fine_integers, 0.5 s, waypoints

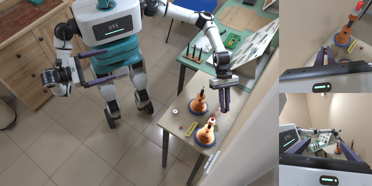R 368 -91 396, 3 100 -7, 97 -4 -24, 128. L 650 391 116, 61 -13 -78, -21 -98 0, 13. Base. Camera 1034 -142 1074, -56 14 -82, 36 93 -8
36757,-9080,39557,-13898,-10552,-10206,12800,65003,39088,11600,28853,-3008,10088,1280,0,0,0

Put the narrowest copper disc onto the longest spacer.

36755,-9086,39557,-13918,-10535,-10229,12800,57329,36711,24260,29436,-780,10198,34,-3,-1,1
